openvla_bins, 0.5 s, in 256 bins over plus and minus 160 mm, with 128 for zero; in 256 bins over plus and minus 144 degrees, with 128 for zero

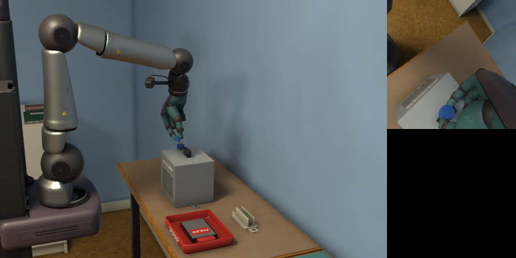R -51 20 1444, 27 96 2, -51 12 85, 11, tips 15 28 124, 15 62 125, 7 45 63, -10 43 56, -22 41 51. Camera 1493, 1 -96 -29

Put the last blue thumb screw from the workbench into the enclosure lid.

162 149 108 128 101 137 0 128 128 128 128 128 128 128 128 128 128 128 128 128 128 128
